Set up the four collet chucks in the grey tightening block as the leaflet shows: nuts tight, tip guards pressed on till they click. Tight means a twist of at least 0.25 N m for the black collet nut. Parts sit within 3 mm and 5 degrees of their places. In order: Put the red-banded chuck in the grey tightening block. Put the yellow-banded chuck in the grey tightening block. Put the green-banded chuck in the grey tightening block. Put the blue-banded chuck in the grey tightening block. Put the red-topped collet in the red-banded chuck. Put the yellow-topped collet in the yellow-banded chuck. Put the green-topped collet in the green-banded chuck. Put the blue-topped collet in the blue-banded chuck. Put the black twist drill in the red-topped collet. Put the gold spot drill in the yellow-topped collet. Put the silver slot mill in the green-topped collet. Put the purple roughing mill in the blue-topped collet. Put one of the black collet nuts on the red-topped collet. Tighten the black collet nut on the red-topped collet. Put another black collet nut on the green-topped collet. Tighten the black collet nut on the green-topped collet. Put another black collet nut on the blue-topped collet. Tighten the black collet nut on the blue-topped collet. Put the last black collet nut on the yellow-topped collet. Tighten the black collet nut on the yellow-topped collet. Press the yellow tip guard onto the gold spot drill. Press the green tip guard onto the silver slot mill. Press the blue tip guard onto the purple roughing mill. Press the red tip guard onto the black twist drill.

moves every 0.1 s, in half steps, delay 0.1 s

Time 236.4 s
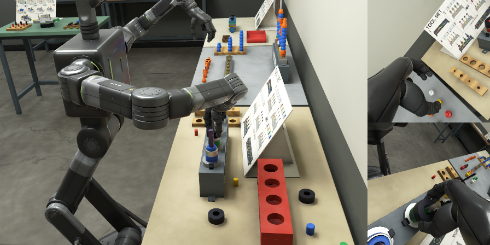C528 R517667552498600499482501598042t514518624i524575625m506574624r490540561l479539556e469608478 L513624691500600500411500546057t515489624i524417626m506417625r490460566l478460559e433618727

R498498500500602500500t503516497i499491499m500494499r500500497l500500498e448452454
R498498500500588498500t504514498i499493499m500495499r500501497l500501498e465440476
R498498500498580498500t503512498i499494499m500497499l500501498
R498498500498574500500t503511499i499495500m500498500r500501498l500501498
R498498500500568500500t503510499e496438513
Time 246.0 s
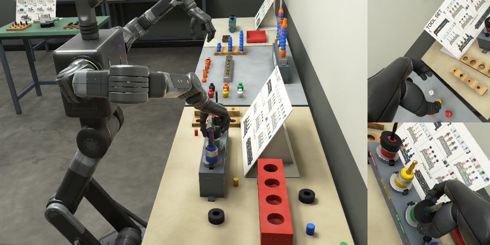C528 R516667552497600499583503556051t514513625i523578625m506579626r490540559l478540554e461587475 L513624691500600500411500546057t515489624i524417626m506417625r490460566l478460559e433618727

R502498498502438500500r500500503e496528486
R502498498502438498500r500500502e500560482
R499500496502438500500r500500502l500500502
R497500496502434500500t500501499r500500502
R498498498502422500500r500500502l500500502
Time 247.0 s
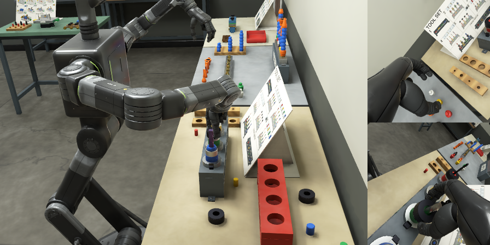C528 R516667552498600500464499593050t515514624i523579625m506579626r490540566l478539559e473608483 L513623691500600500411500546057t515489624i524417626m506417625r490460566l478460559e433618727

R498500498502382500500
R499498496500384500500e554498590
R499498496500418500500
R499498496498462500500
hold
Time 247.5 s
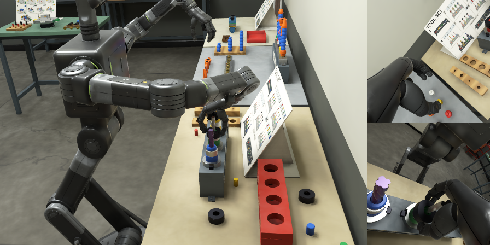C528 R516667552497600501406497535050t515514624i523579625m506579626r490540566l479539560e484609499 L513624691500600500411500546057t515489624i524417626m506417625r490460566l478460559e434618727

hold
hold
Rt500504501i501496500m500495500
R498500500500504498500t500505501i501495500
R498500498500522498500t500505500
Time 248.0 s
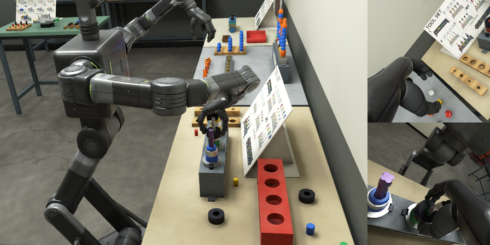C528 R516667551497600500406497533047t515516624i524577625m506577626r490540566l479539560e484609499 L513624691500600500411500546057t515489624i524417626m506417625r490460566l478460559e434618727

R498498498498546500500t501512498i499496499m500495498r500500499l500500499e484498470
R497500496498576500500t502524494i498490498m500490496r500500497l500500497
R498500498498600500500t504528493i498488498m500488496e452496424
R498500498500614500500t504524494i499489498m500490497r500500497l501500497
R498498498498618500500t503522495i499488498m500489497r500500497e435482418
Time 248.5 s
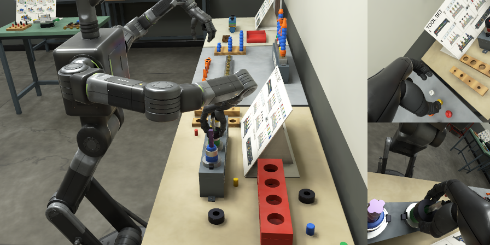C528 R516667551498600500446499584042t514519624i524576625m506575625r490540563l479540557e475609485 L513624691500600500411500546057t515489624i524417626m506417625r490460566l478460559e434619727

R498498498498618498500t503520496i499489499m500490498l501501498
R498498498498616498500t503518497i499490499m500491499r500500497l500500498
R498498498500602498500t503516497i499492499m500493499l500500498e448454456
R498500498500588500500t503513498i499494499m500494499r500501497l500500498e465436478
R498500498500578500500t503510498i499496499m500496499l500501498
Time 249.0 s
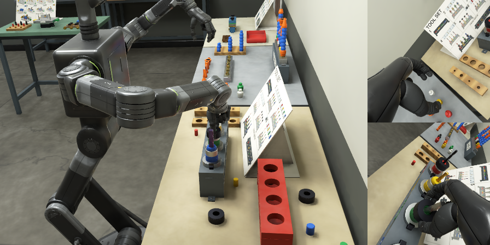C528 R516667551498600500527501596042t514518624i524575625m506575625r490540559l479540554e462599472 L513624691500600500411500546057t515489624i524417626m506417625r490460566l478460559e433618727

R498500498498572500500t503509499m500497500
R498500498498566500500r500501499l500501499e492460503
R498500498498564500500t503512498i499495499m500495499e498484502
R498500498498568500500t503514498i499494500r499501499l500501499
R498500498498576500500r499501499
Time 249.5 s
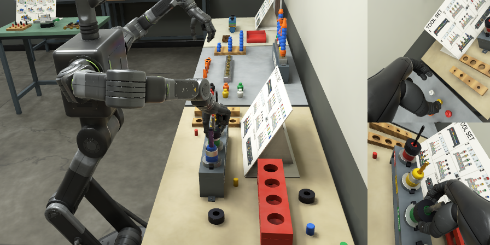C528 R516667551497600500576502565043t515517624i524575625m506575625r490541557l478541552e460591473 L513624691500600500411500546057t515489624i524417626m506417625r490460566l478460559e433618727

R500498500498582498500r500501499
R500498500496590499500r500502499
R500498500496604501500e558498555
R502498500496612501500t502511498i499495499
R502498498496616501500m500496499e572496589
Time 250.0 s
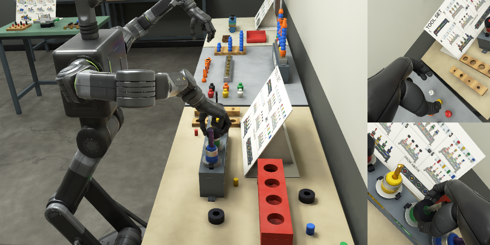C528 R516667551497600501599503484043t515517624i524575626m506575625r490543556l478542551e470592482 L513624691500600500411500546057t515489624i524417626m506417625r490460566l478460559e433618727

R502498498496618501500t502510498
R500498498496618501500t503512498e561508593
R500498498496594501500t503514498
R500498498496550501500t504516498i499495499m500495499
Ri499494499
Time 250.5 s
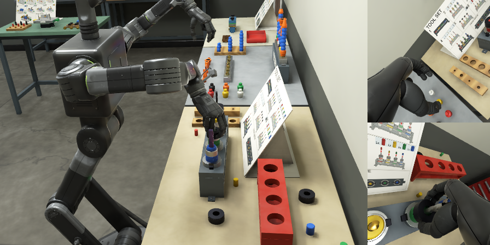C528 R516667551498600501558502419043t514517624i524575625m506574625r490543556l478542551e482594499 L513624691500600500411500546057t515489624i524417626m506417625r490460566l478460559e433618727

hold
Rt503515498
Rt502511498i500496499m500496499
Rt500504500i500498500m500499500
R502498498500496500500t500499500i500501500m500501500
R502498498500478500500t500499500i500501500m500502500
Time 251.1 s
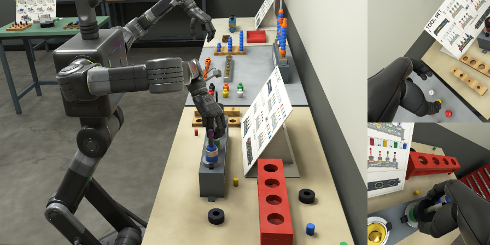C528 R516667551498600500556502417044t515516625i524576625m506575625r490543556l478542551e483594500 L513624691500600500411500546057t515489624i524417626m506417625r490460566l478460559e433618727

R502498498500456500500t500499500i500502500m500502500
R500498498502424500500t500498500i500503500m500502500e467488446
R500498498502400500500i500502500m500502500
R497498496504388499500e439492417
R497498496504384499500
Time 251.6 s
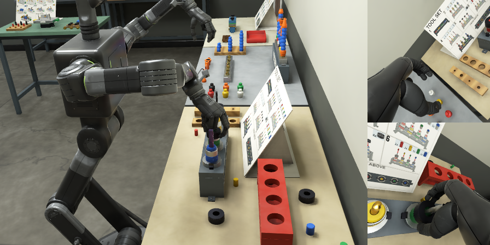C528 R517667551497600500591502460051t515513625i524579625m506578625r490543556l478542551e474592486 L513624691500600500411500546057t515489624i524417626m506417625r490460566l478460559e433618727

R498498498504384499500m500501500r500498502l500499502
R498500500504390499500t500501500r500498504l501498503e440498441
R498498500504404499500r500499503l501497504e458478469
R500496500504420499500r500499506l501499504
R500498500504430499500l500500503
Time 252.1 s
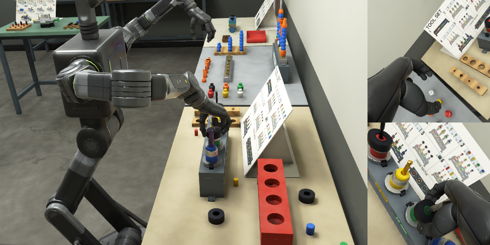C528 R516667552497600499585503552050t515514625i524579625m506579625r490541560l479539555e461589474 L513624691500600500411500546057t515489624i524417626m506417625r490460566l478460559e433618727

R502498498504436499500i500501500r500500504l500500503
R501498496502438500500r500500502e499526492
R501498496502436498500r500500502l500500502e498558482
R498500498502436500500e507574489
R498500498502428500500
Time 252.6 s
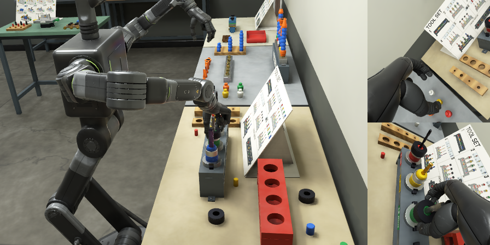C528 R516667551498600500546501589051t515514625i524579625m506579625r490541565l478539559e460598471 L513624691500600500411500546057t515489624i524417626m506417625r490460566l478460559e433618727

R498498498502418500500
R498498500504406499500
R498500500504396499500e553534547
R498500498502390500500
R500498498502384500500
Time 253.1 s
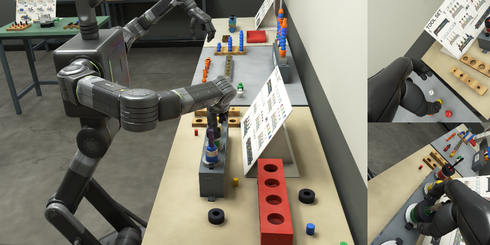C528 R516667552498600500477499597051t515514625i524579625m506579625r490541566l478539559e471608480 L513624691500600500411500546057t515489624i524417626m506417625r490460566l478460559e433618727

R500500498502382500500e564510584
R500500498502384500500
R497498496500396500500
R497498496498438500500e527496549
R497498496498476500500
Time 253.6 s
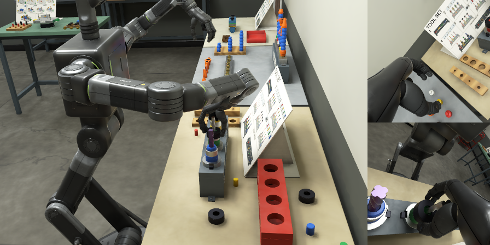C528 R516667552497600501408497540051t515514625i524579625m506579625r490541566l478539559e483610498 L513624691500600500411500546057t515489624i524417626m506417625r490460566l478460559e433618727

R499498494498496498500
hold
Rt500501500i500499500m500499500
Rt500505500i500495500m500495500
R500500500500502500500
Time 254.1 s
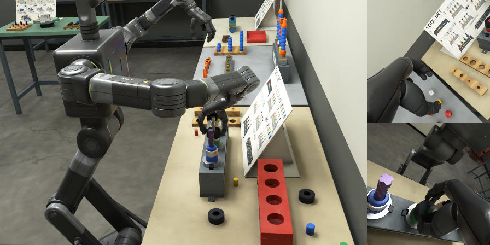C528 R516667551498600500407498536050t515514625i524579625m506579625r490541566l478539559e483610498 L513623691500600500411500546057t515489624i524417626m506417625r490460566l478460559e433618727

R498500498500516500500t500502500i500499500m500499500
R498500498500538500500t501515497i499494499m500493498r500500499l501500499
R499500496498568500500t502527493i499488498m500487496r500500497l501500497e471500449
R500500498498594500500t504530492i499486498m500486496
R498498498498610500500t504527493i499485497m499486496r500500497l501500497e445490421
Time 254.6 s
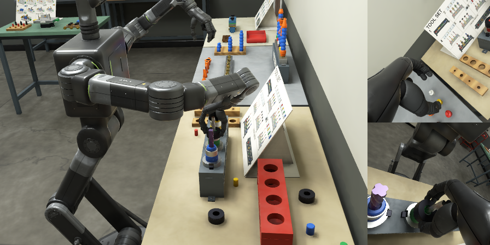C528 R516667551498600500423498563042t514519624i524576625m507576625r490541564l479539557e479610490 L513624691500600500411500546057t515489624i524417626m506417625r490460566l478460559e434619727

R498498498498616498500t503523495i498487498m499488497r500500497
R498500498498618498500t503519496i498490498m499490497l500500498e431476422 Le496496501
R500500498500616498500t503516497i499492499m500492498r500500497l500500498
R500498498500604498500t502512498i499494499m500494499l500500498e448456454
R500498498500592500500t502511498m500495499r500501497l500501498e460442471
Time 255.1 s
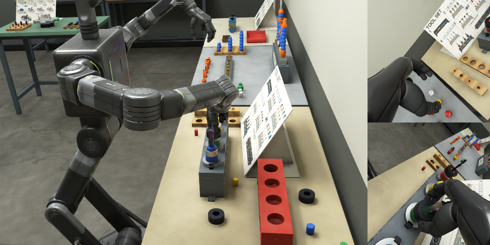C528 R516667551498600500509501600042t515518624i524575625m506575625r490540559l479540554e463604473 L513624691500600500411500546057t515489624i524417626m506417625r490460566l478460559e433618727

R500500498498580500500t501510498m500496499
R500500498498572500500i499495499l500501499
R500498498498568498500t502513498i499494499m500495499r499501499l500501499e493438509
R500498498500564500500t502516497i499493499m500494499
R498498498500564500500t502518497i499492499m500493499r500501499l500501499e506468515
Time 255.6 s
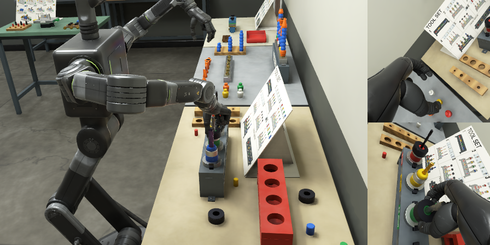C528 R516667551498600500567502575043t515517624i524575625m506575625r490542557l478541551e460590473 L513624691500600500411500546057t515489624i524417626m506417625r490460566l478460559e433618727

R500498498498570500500r500501499
R500498498498578500500
R502498498498586500500t503516497
R502498498498598500500e551504550
R502498498496610501500t502514498i499493500m500494499
